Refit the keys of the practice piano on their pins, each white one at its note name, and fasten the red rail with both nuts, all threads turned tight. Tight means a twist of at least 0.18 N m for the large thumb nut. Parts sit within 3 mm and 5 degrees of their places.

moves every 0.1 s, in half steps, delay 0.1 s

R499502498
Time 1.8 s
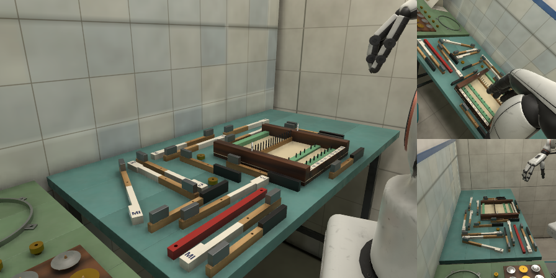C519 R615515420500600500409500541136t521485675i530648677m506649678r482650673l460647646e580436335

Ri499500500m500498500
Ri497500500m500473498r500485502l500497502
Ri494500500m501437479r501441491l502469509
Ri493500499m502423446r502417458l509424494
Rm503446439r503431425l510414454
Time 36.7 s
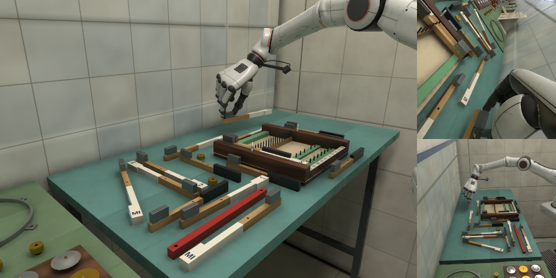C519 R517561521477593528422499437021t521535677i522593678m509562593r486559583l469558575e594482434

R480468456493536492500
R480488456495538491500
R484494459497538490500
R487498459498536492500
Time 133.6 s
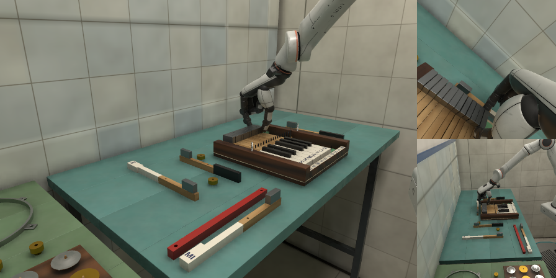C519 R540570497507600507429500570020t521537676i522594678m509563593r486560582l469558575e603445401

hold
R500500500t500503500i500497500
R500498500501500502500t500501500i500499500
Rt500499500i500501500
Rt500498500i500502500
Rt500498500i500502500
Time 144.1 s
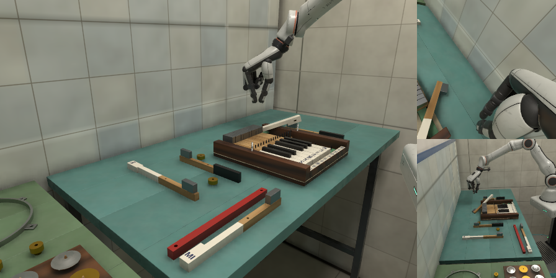C519 R546553533503600497405504532000t521551677i524576679m509562603r486558591l470556582e619450444

R431528449466480496500i499519498
R425542443459476495500t500495500i499507498
R424554441458476494500
R432556446463478491500
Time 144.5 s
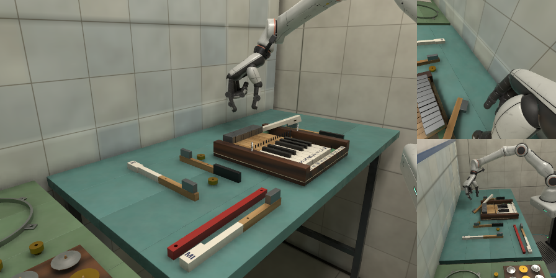C519 R530559520509595470402513512032t521530677i521603679m509562606r486558594l470556585e609463453

R443556451468482492500t500501500
R459558463477488495500
R476552477485492497500
R490534490
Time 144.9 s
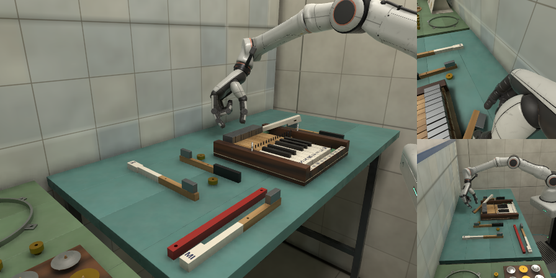C519 R519571510520586454402520496031t521530676i521603678m509562606r486558594l470556585e597486463

R498520496
hold
hold
R500500500500500500500
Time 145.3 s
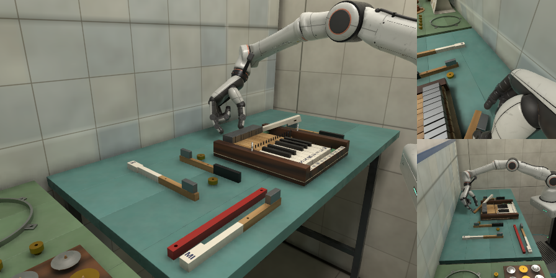C519 R519574510520585452402520495031t521530676i521603678m509562606r486558594l470556585e595491464

hold
hold
R497510499
R496520500
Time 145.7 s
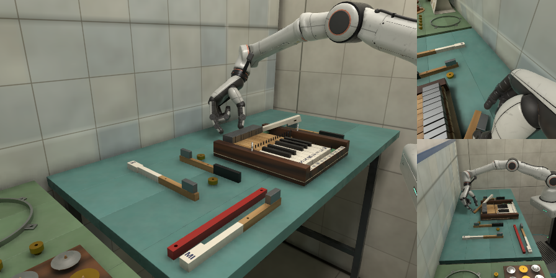C519 R518574510520585452402520495031t521530676i521603678m509562606r486558594l470556585e595492464

R499524498
R502522499501502502500
R504518500
R504514500
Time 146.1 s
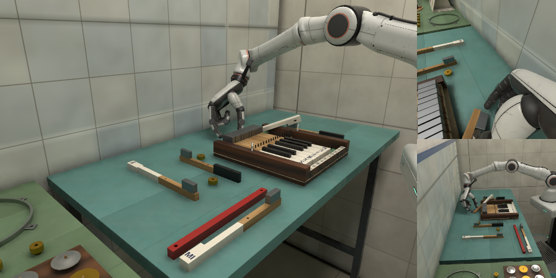C519 R518579510520585452402520496031t521530676i521603678m509562606r486558594l470556585e594494465

hold
hold
hold
hold
R502502499
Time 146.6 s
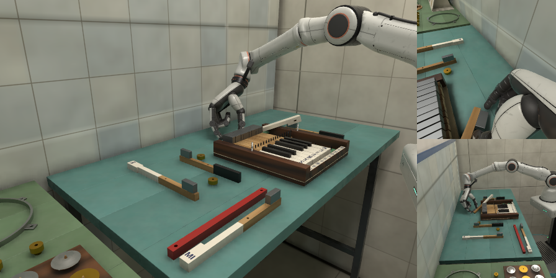C519 R518581510519586452402520496031t521530676i521603678m509562606r486558594l470556585e595494465

R502504499
R502508499
R502508499
R502500499i500501500
R502500499
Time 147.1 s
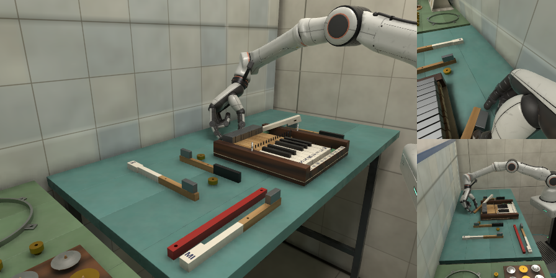C519 R518581510519586452402519496030t521530676i521602678m509562606r486558594l470556585e595494465

hold
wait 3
Rt501502500i500498500
Rt501505500i500496500
Rt500505500
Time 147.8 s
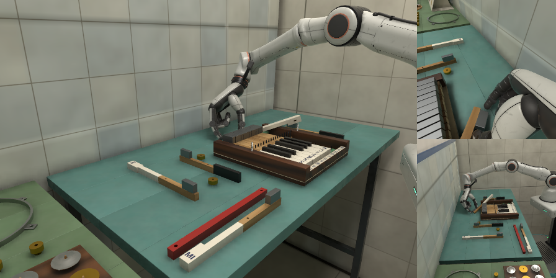C519 R518581510519586452402520496029t521531676i521602678m509562606r486558594l470556585e595494465

Rt500504500i500496500
Rt500503500i500496500
Rt500503500i500496500
Rt500504500i500496500
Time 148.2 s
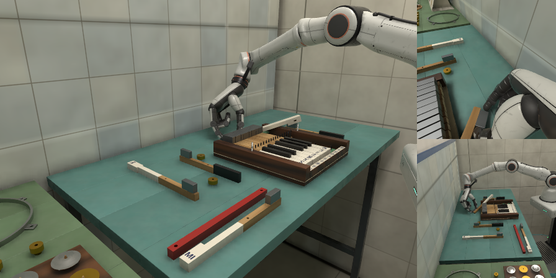C519 R518581510519586452402520496021t522537677i522597678m509562606r486558594l470556585e595494465

Rt500504500i500496500
Rt500501499i500498499
Rt500505499i500494499m500500497r500500497l500500498
Rt501508498i501491498m500499495r500500496l501500496
R502502499r500500496
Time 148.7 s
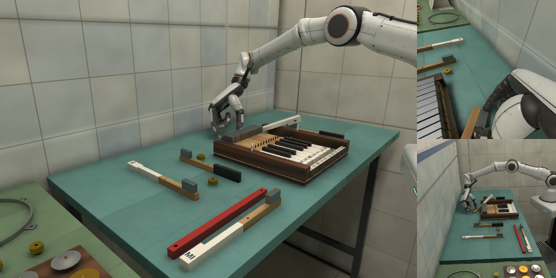C519 R518581510519586452402520496020t522538676i522596678m509562605r486558593l470556584e595494465

Rt501509498i501491498m500500495r500500496l501501496
Rm500500495r500500496l501501496
Rr500500496
Rm500500496r500501496l500501497
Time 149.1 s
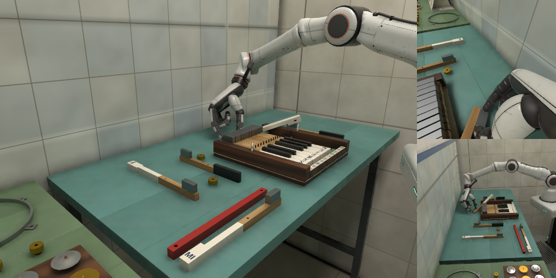C519 R518581510519586452402520496019t522538676i522595678m509561598r486557588l471557579e595494465

Rm500500496r499501496l500500497
Rm500500496r499501496l500501497
Rm500501496r499501496l500501497
hold
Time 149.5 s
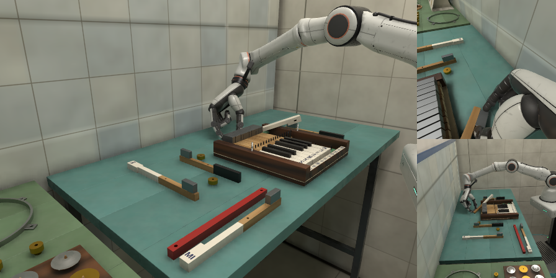C519 R518581510519586452402520496018t522538676i522595678m509561593r486558583l470557575e595494465

Rm500502498r500502498l500501498
hold
hold
R500498500m500501499r499502499
R501494502
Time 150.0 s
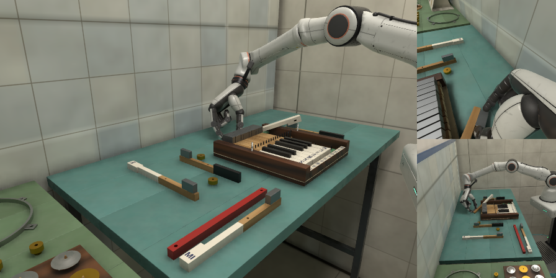C519 R518581510519586452402520496019t522538676i522595678m509563590r486560580l469559572e595494465

R500488504
R500482504
R501472502
R502462499
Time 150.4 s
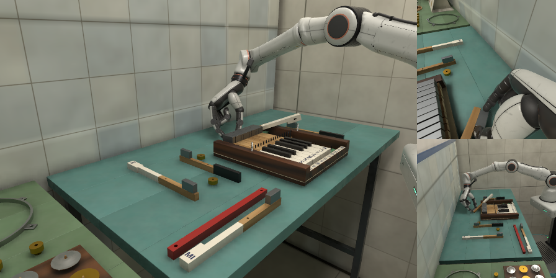C519 R518579511519586452402520496020t522538676i521595678m509564589r485561579l469559572e595494465

R503456496
R502458495
R501464493
R502476495
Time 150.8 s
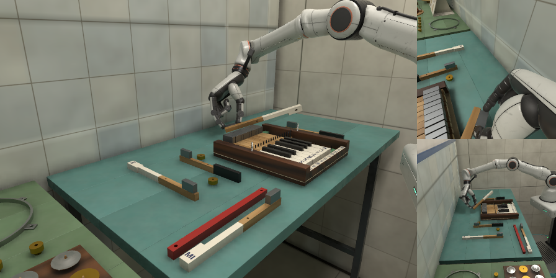C519 R518570510519586452402520496020t522538676i521595678m509564589r485561579l469559572e596489464

R501488497
hold
hold
hold
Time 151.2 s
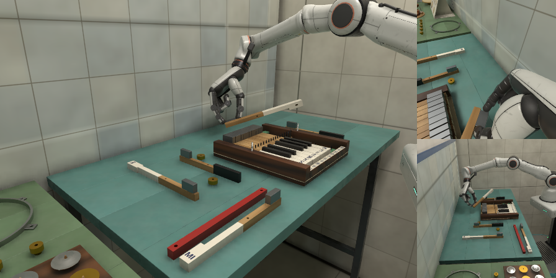C519 R518566510519586452402520496020t522538676i521595678m509564589r485561579l469559572e596488463

R503488501
R507476505504502498500
R513468516512508498500
R520468523520514498500
